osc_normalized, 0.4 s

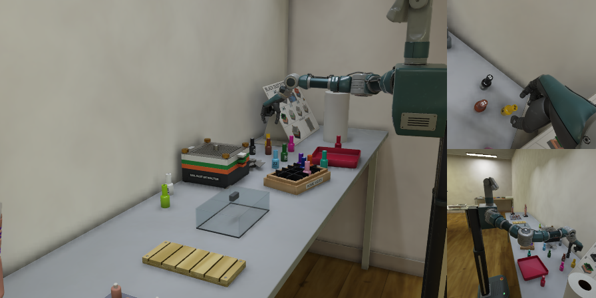R 661 -482 1038, -1 1 -100, 100 -8 -1, 27, tips 15 18 124, 15 76 126, 6 43 74, -9 40 66, -21 39 60. Base. Camera 124 1592 1488, 34 -90 -27, -94 -35 -2

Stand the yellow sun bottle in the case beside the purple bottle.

[0.057, -0.096, -0.209, 0.004, -0.008, -0.086, 0.45, 0.000, 0.000, 0.000, 0.000, 0.000, 0.000, 0.000, 0.000, 0.000, 0.000, 0.000, 0.000, 0.000, 0.000, 0.000, 0.000, 0.000, 0.000]
